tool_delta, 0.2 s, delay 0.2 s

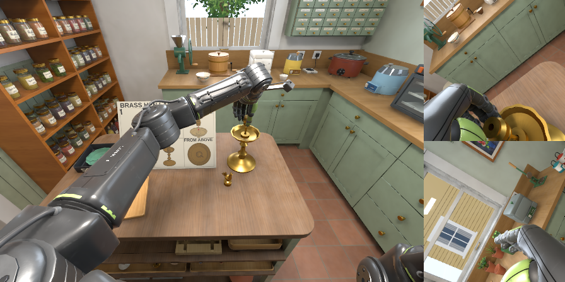R 495 85 92, 74 -10 67, 67 12 -73, 96, tips 15 -12 123, 21 106 124, 4 106 125, -13 107 122, -28 104 102. L 137 348 580, 0 100 1, -1 1 -100, 23, tips 16 -28 124, 21 -67 126, 4 -64 125, -12 -58 121, -28 -60 109. Base. Head 27 38. Camera 1441, 0 61 79, 100 0 0

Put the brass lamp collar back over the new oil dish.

R500500500500500500500 L500500514500500500485t502477493i499516495m500506498r500500500 B500500500 E500501
